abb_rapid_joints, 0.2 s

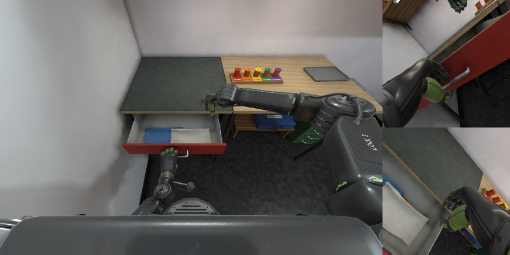R joints 79 32 -97 91 -132 54 -120, 572 -96 894, 0 0 -100, 97 24 0, 29, tips 15 25 124, 21 69 125, 4 69 125, -13 70 122, -28 72 109. L joints -17 14 -37 104 -68 -40 79, 379 87 744, 54 0 -84, -84 0 -54, 29, tips 15 -25 124, 21 -69 125, 4 -69 125, -13 -70 122, -27 -72 109. Torso joints 457. Base. Head 0 54. Camera 95 0 1416, 58 0 -81, 0 -100 0
T_ROB_R: MoveAbsJ [79.0,32.3,-97.4,90.7,-132.4,54.4,-119.5], vmax, fine, tool0;
T_ROB_R: g_MoveTo 29.4;
T_ROB_R: Set_thumb [15.0,24.7,124.3];
T_ROB_R: Set_index [21.5,69.2,125.0];
T_ROB_R: Set_middle [3.8,69.1,125.3];
T_ROB_R: Set_ring [-12.6,69.7,121.7];
T_ROB_R: Set_little [-27.9,72.1,109.0];
T_ROB_L: MoveAbsJ [-17.3,14.2,-37.2,104.0,-68.0,-39.6,78.5], vmax, fine, tool0;
T_ROB_L: g_MoveTo 29.1;
T_ROB_L: Set_thumb [14.6,-25.0,124.3];
T_ROB_L: Set_index [21.2,-69.1,125.3];
T_ROB_L: Set_middle [4.1,-69.0,125.1];
T_ROB_L: Set_ring [-12.6,-69.7,121.9];
T_ROB_L: Set_little [-27.5,-71.9,109.0];
Set_torso [457.0];
Set_base [0.0,0.0,0.0];
Set_head [0.0,54.4];

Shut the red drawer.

T_ROB_R: g_MoveTo 29.7;
T_ROB_R: Set_thumb [14.9,24.6,124.3];
T_ROB_R: Set_index [21.4,68.4,125.0];
T_ROB_R: Set_middle [3.9,68.5,125.3];
T_ROB_R: Set_little [-27.9,71.7,109.0];
T_ROB_L: MoveAbsJ [-16.8,13.9,-37.0,102.7,-68.5,-39.0,79.5], vmax, fine, tool0;
T_ROB_L: g_MoveTo 28.8;
T_ROB_L: Set_thumb [14.8,-25.3,124.3];
T_ROB_L: Set_middle [4.1,-68.2,125.1];
T_ROB_L: Set_ring [-12.5,-69.3,121.9];
T_ROB_L: Set_little [-27.6,-72.0,109.0];
Set_base [0.1,-0.1,0.0];
